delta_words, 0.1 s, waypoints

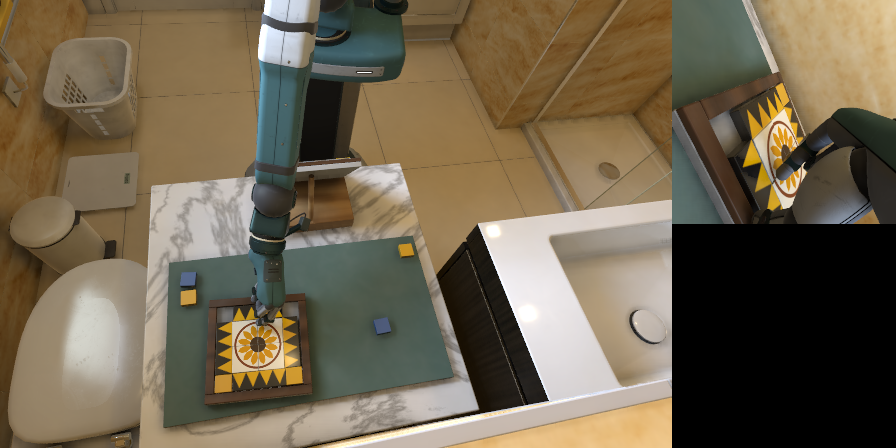R -83 774 240, -36 91 -21, 28 -11 -95, 21, tips 15 22 125, 15 72 126, 6 45 63. Base. Camera 822, 8 87 49, 100 -9 0

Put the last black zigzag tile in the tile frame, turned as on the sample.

R right 10 up 10 near 5 tipaway 0 open 7t502493500i500503500m500499502 B500500500
